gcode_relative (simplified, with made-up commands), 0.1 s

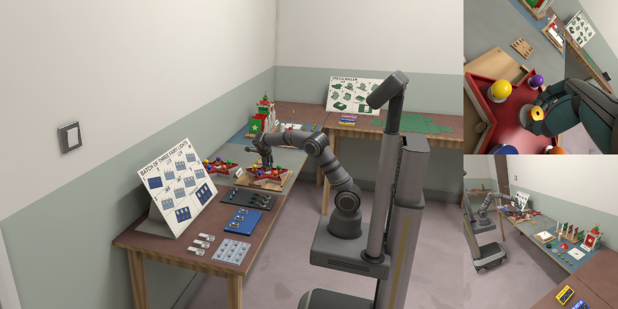R 478 -253 841, 0 0 -100, -19 -98 0, 26, tips 12 21 105, 20 58 105, 5 59 105. Base. Camera 17 1524 1640, 32 -87 -37, -94 -34 -1

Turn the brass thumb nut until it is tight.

G91 G1 X-0.6 Y-0.4 Z0.6 A0.1 B0.2 C11.5 S28.4
